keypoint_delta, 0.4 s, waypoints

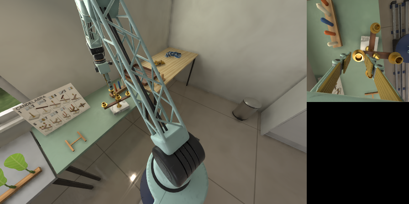R -414 601 782, 0 100 0, 58 0 -81, 52. Base. Camera 1602, 0 73 69, 100 0 0

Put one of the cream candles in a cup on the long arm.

R463471564497499492505499510 B500500500
